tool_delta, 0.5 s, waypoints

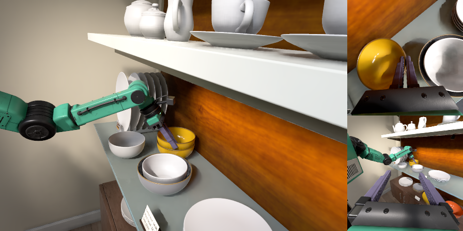R -317 178 93, 30 7 95, 95 10 -31, 80. L 28 362 691, 57 82 3, -10 11 -99, 6. Camera 1351, 2 34 94, 100 -7 0

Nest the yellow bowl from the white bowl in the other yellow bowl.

R500500500500500500500 L499501500501500500514
